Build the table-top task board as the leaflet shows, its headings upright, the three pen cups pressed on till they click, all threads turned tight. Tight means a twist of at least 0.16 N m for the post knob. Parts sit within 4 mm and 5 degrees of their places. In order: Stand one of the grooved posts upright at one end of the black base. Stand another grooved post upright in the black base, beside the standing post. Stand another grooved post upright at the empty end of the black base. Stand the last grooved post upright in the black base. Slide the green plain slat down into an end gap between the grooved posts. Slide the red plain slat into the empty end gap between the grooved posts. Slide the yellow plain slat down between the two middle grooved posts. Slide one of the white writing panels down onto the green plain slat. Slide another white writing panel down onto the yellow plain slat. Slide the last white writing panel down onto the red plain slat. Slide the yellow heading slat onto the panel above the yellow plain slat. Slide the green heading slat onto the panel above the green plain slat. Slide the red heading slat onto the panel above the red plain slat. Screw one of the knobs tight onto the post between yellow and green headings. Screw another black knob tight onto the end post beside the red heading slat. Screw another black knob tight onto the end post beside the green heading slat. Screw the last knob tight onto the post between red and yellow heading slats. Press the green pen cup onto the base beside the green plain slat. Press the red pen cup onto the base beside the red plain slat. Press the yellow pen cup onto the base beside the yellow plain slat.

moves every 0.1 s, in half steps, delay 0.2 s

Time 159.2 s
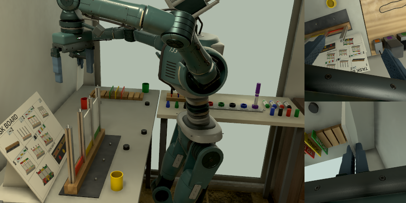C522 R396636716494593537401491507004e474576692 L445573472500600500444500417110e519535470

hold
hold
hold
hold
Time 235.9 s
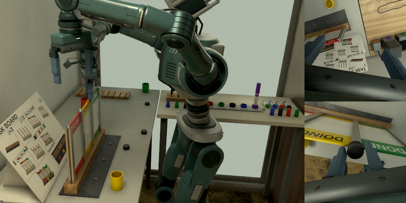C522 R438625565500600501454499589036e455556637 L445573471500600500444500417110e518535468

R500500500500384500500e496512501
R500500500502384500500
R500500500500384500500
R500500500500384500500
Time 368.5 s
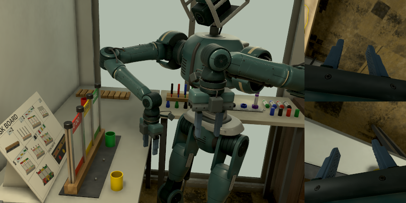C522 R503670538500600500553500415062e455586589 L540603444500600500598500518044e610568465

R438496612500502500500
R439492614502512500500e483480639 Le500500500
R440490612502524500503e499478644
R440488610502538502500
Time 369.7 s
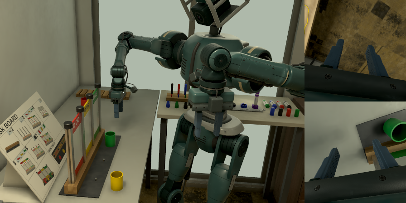C522 R463662610500600499478500402065e472585682 L540603444500600500598500518044e610568465

R431484607502564500500e569526537
R429486606502564502500e551518524
R427490606502564502500e533506515
R427492606500564500500e517502507
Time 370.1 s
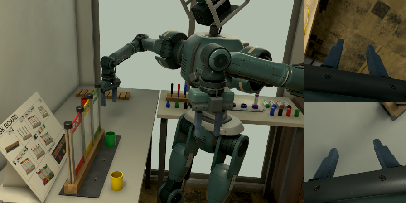C522 R448658634501600500435500424068e491590695 L540603444500600500598500518044e610568465

R425492606500564500500e504504501
R422496603502564502500e491506495
R422500603502564502500e476498490
R420508601502560500500e460494482
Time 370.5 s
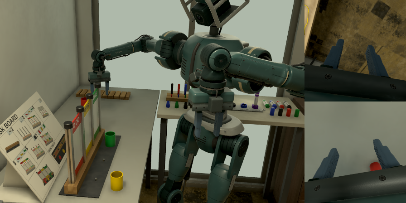C522 R432656658501600499407501465068e496592696 L540603444500600500598500518044e610568465

R419516597502552500500e447490475
R421526585500538502500e435488467
R429536571500524502500
R451538547502512502500
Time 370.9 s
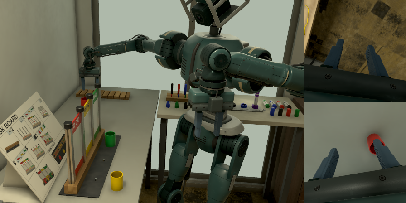C522 R415658681501600500400501509068e488591693 L540603445500600500598500518044e610568465

R473534521
R489522506
hold
hold
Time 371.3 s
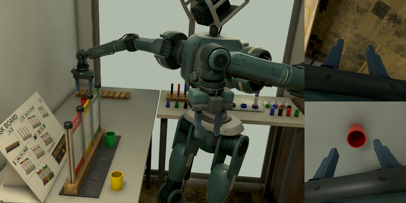C522 R405666692501600500402501521068e476588685 L540603444500600500598500518044e610568465

R498500498500500502500
hold
R500504500
R500524502e484488491
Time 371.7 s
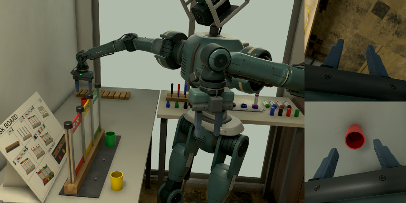C522 R405667692500600500402500521068e475588685 L540603444500600500598500518044e610568465

R499546504502500500496
R498554502
R498550500500500500492
R500546502
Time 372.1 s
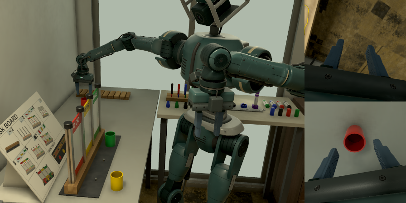C522 R405672693500600501402500521068e472586682 L540603445500600500598500518044e610568465

R500542502e481514473
R500526500500500502500
hold
hold
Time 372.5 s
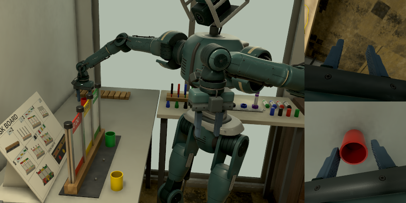C522 R405683693501600501402500521060e465587675 L540603444500600500598500518044e610568465

R500498498500500500460
R500500498500500500460
R500500500500500500460
R500500500500500500460
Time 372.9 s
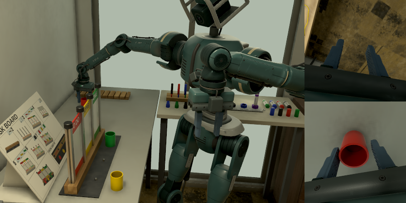C522 R405684693500600501402500521055e466588676 L540603444500600500598500518044e610568465

R500500500500500500490
R500500500500500500490
R500500500500500500490
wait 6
R500502500
hold
hold
R500480500
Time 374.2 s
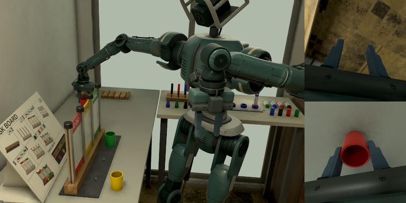C522 R405684693500600501402500521047e466588676 L540603444500600500598500518044e610568465

R498458500
R498446502
R502444502
R510444498e534494531 Le498500500
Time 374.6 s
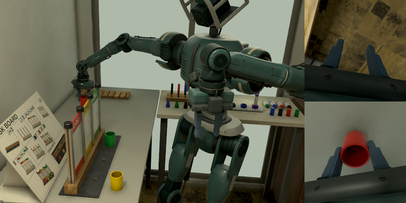C522 R404680693500600501402499521047e469587679 L540603444500600500598500518044e610568465

R522446496500500498500e543494535
R555454489500496498500
R583462474498490500500
R598470457500480500500
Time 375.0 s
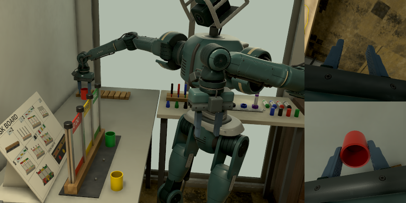C522 R407667693500600502402500521047e477586687 L540603444500600500598500518044e609569465

R603480440500470500500e592494541
R600486422498460498500e576494529
R593490413498454498500e558492518
R585496404500452498500e536492510
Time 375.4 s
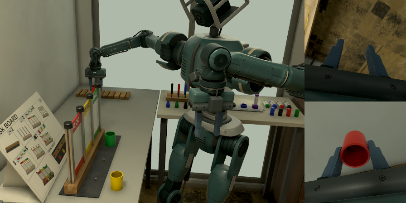C522 R427660683499600502400499506047e498585698 L540603444500600500598500518044e609568465

R577498395497452496500e515494506
R568500391497452496500e493494497
R562500388500452498500e472498493
R553502383500452498500e451502486
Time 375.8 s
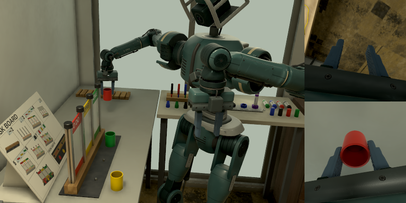C522 R445658663499600501404499472047e507583700 L540603444500600500598500518044e610568465

R546502380498454498500e429504476
R540504379498454498500e410506463
R532504379500454498500e395506447
R526504378500454498500e384508429
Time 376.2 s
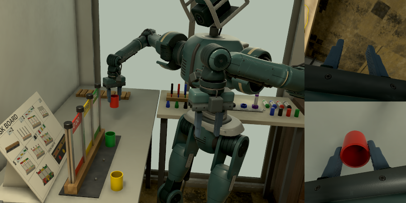C522 R457658637499600501420500439047e497583698 L540603444500600500598500518044e610569465

R521504377498452498500
R517506375498454500500
R513506374500454500500
R507508375500454500500
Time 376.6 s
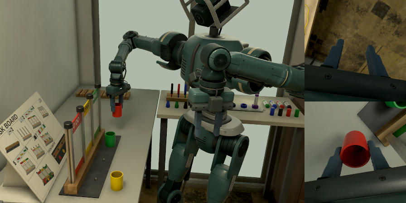C522 R462659610500600500447500415047e472585683 L540603444500600500598500518044e610568465

R503508376498456500500
R499510376498464500500e449504369
R495510375500474500500
R491512376500484500500
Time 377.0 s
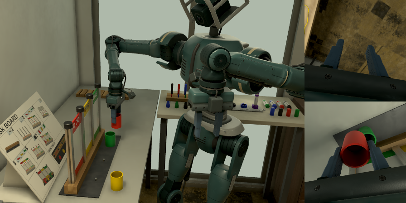C522 R464661583500600500479500402047e453587655 L540603444500600500598500518044e610568465

R489514376
R485516377498498500500
R481518377
R475520378
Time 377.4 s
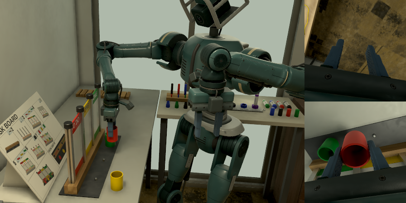C522 R462664555500600501492501400047e447589626 L540603444500600500598500518044e609569465

R471524381
R470530387
R470538398
R475540427
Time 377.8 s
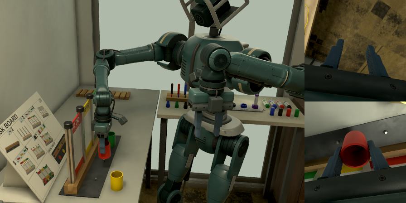C522 R457669528500600501493501400047e451594600 L540603444500600500598500518044e609569465

R483542460
R489528486
hold
hold
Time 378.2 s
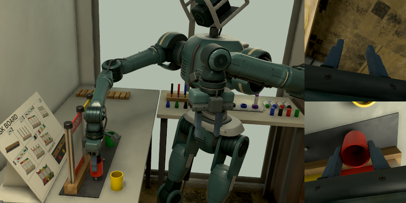C522 R452677512500600501493501400047e461600583 L540603444500600500598500518044e609569465

hold
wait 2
R498500500
hold
hold
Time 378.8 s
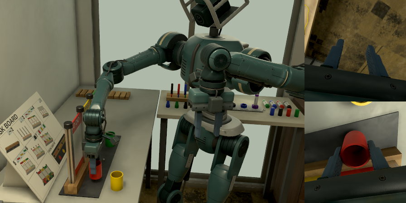C522 R451678511499600500493500400047e461601583 L540603444500600500598500518044e609569465

hold
R500504500
R500508500500500498500
R500512498
R500512498
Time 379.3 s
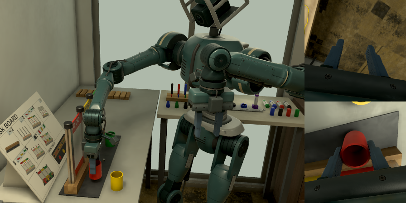C522 R451679511499600500493500400047e461601583 L540603444500600500598500518044e609569465

R500510498
R498510500
R500510500
R498512500
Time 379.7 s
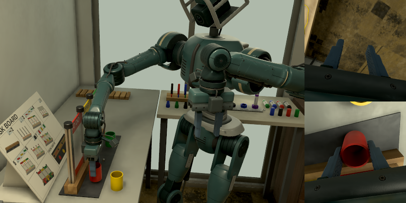C522 R451681511500600500493500400047e462603582 L540603444500600500598500518044e609569465

R498512500
R498514500
R498520500
R498524500
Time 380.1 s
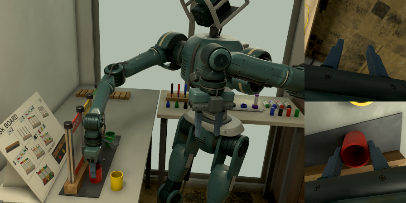C522 R451683511500600500493500400047e463603581 L540603445500600500598500518044e609569465

R498528500
R498534500
R498538500
R498504498
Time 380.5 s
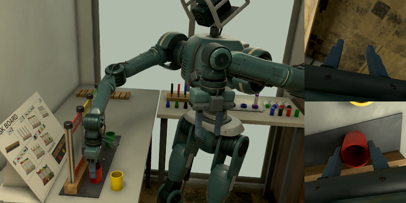C522 R451683511500600500493500400047e463604581 L541603445500600500598500518044e609569465

hold
hold
hold
hold
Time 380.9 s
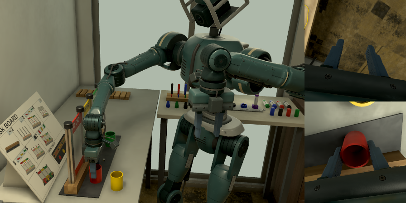C522 R451683511500600500493500400047e462604582 L540603444500600500598500518044e609569465

L498502498
R498502498
R496498499
R496494499
hold
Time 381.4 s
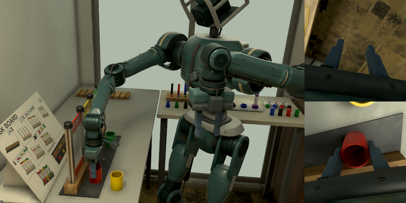C522 R451683511500600500493500400047e463604581 L540603445500600500598500518044e609569465

hold
R500500500
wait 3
R500500500500500500515
hold
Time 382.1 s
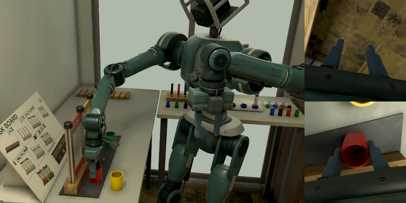C522 R451683511500600500493500400047e462604582 L540603444500600500598500518044e609569465

hold
hold
hold
hold
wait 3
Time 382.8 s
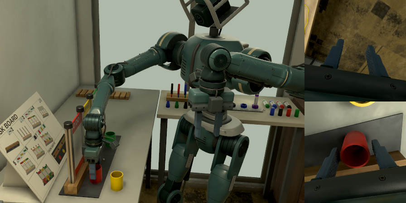C522 R451683511500600500493500400062e462603582 L540603444500600500598500518044e609569465

hold
R498476498
R495452497
R503442493
R519444491500500500506
R551448477
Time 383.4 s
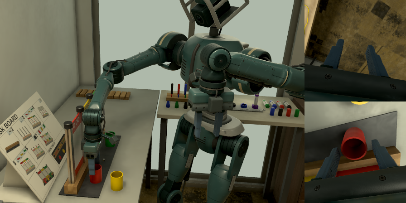C522 R451676511500600500493500400062e461601582 L540603444500600500598500518044e609569465

R581456466500498500507
R587472463500496500500
R574490471500496500500
R546508482
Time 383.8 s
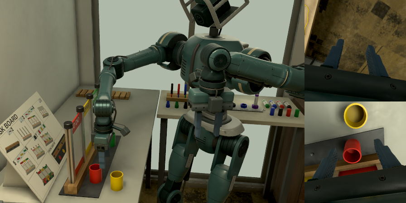C522 R464666505500600500494500400070e462595580 L540603444500600500598500518044e609569465

R517520493
R504516499
hold
hold
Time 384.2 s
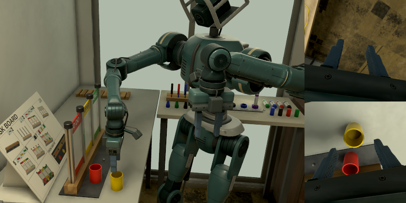C522 R472668502500600500495500400070e466596575 L540603444500600500598500518044e609569465

hold
R500526500502498500500
R502550502502498500494
R502554502
R500548500500500500492
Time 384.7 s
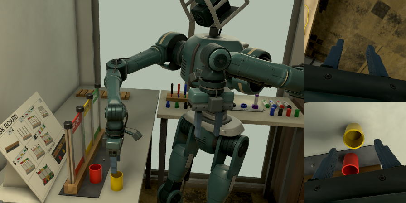C522 R472670502500600500496500400070e466597575 L540603445500600500598500518044e609569465

R500546502
R500542502
R500524500
hold
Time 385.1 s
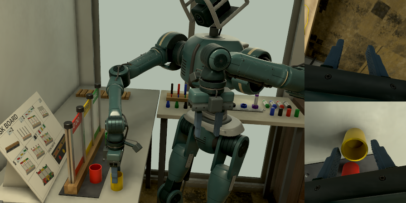C522 R473681502500600501496501400059e469603573 L540603444500600500598500518044e609569465

R500500498
R500500500500500500460
R500500500500500500460
R500500500500500500460
R500500500500500500460
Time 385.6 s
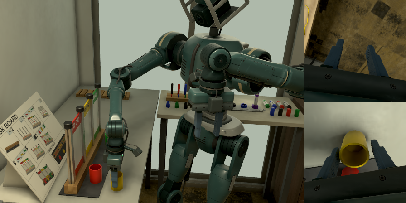C522 R473684502500600501496501400059e470605573 L540603444500600500598500518044e609569465

R500500500500500500490
R500500500500500500490
R500500500500500500490
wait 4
R499482504
R496464515
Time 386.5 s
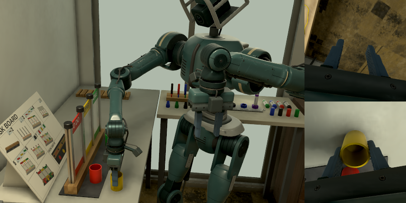C522 R473684502500600501496501400047e470605573 L540603444500600500598500518044e609569465

R489460544
R483468576
R470474595
R461480602
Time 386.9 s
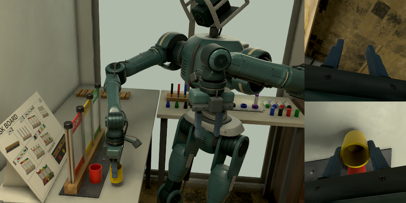C522 R471678509500600501496501400047e464601578 L540603444500600500598500518044e609569465

R455486603500502500500
R450492600500506500500
R449504592
R453514579502502500500
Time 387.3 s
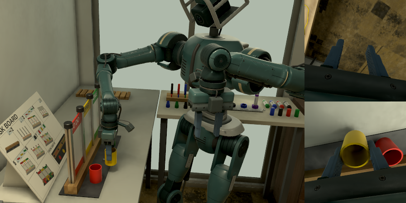C522 R463674531500600500495500400047e452596600 L540603444500600500598500518044e609569465

R468524550
R484528523
R493518509
hold
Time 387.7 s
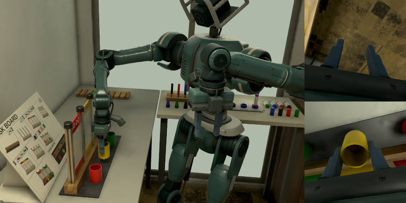C522 R454677546500600500493500400047e448596616 L540603445500600500598500518044e609569465

hold
R502500500
R502504500
R500510500
R500512500500502500500
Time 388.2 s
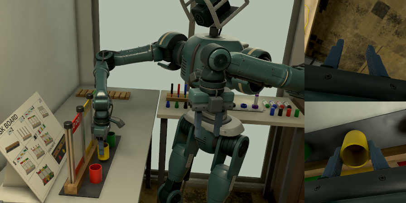C522 R454679546500600501493501400047e448597616 L540603444500600500598500518044e609569465

R500512500
R500510500
R500510500
R500512500
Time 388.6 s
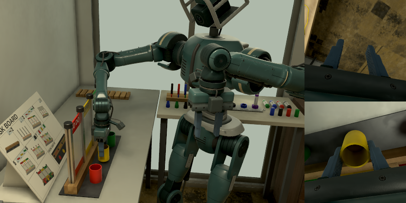C522 R454681546500600501492501400047e448598616 L540603444500600500598500518044e609569465

R500512500
R500512500
R500516500
R500520500
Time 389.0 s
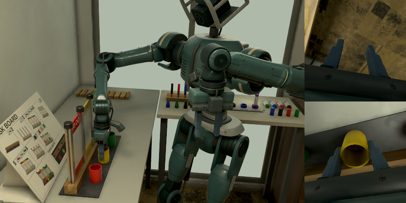C522 R454683546500600501492501400047e449599615 L540603445500600500598500518044e609569465

R500526500
R500530500
R500536500
R498502498
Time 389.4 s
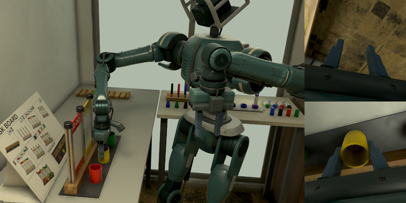C522 R454683546500600501492501400047e449599615 L540603445500600500598500518044e609569465

hold
L498500498
hold
hold
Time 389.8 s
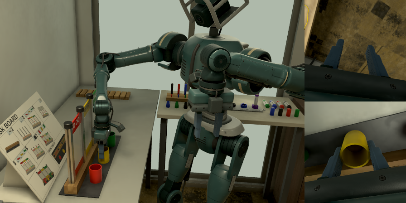C522 R454683546500600501493501400047e449599616 L540603444500600500598500518044e609569465

hold
hold
R498498498
R498494498
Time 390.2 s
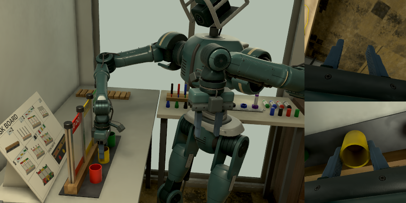C522 R454683546500600501493501400047e449599616 L540603445500600500598500518044e609569465

hold
hold
R500500500
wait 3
R500500500500500500515
hold
hold
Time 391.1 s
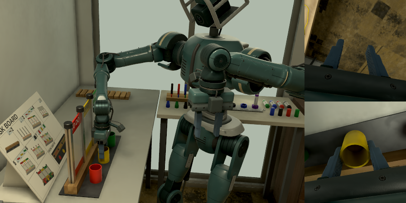C522 R454683546500600501493501400047e449599616 L540603444500600500598500518044e609569465

hold
hold
hold
R498476500
R498448498
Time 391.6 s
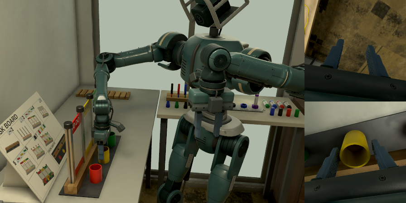C522 R454683546500600501493501400062e449599616 L540603444500600500598500518044e609569465

R504432497
R516426497
R538414499
R563406499
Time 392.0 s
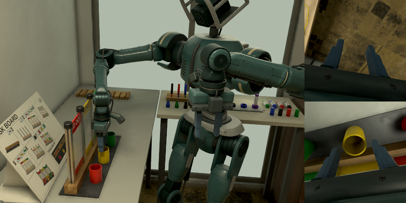C522 R454672546500600500493500400062e448595617 L540603444500600500598500518044e609569465

R577406499
R581416498
R571440498
R553466499e503478481
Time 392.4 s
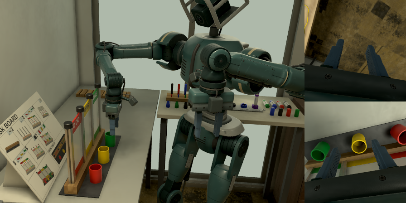C522 R468651546500600500492500400062e447587618 L540603444500600500598500518044e609569465

R528486499
hold
R502502500
hold
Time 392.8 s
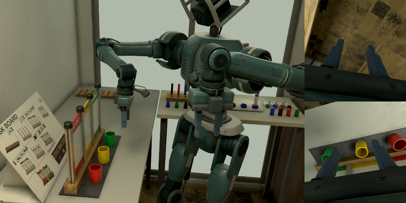C522 R478644545500600501492501400062e447582614 L540603444500600500598500518044e610568465

R500500500
hold
hold
hold
